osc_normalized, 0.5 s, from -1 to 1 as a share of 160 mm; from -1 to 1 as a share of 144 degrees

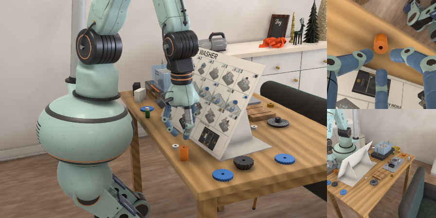R 142 -325 88, 0 1 -100, -1 100 1, 27, tips 0 -21 146, 18 11 146, -19 11 147. Base. Camera -190 -1205 496, 28 90 -34, 95 -31 -4

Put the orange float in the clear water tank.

[-0.004, -0.005, -0.072, 0.000, 0.000, -0.002, 0.51, 0.000, -0.031, 0.000, 0.028, 0.015, 0.000, -0.024, 0.013, 0.003, 0.000, 0.000, 0.000]
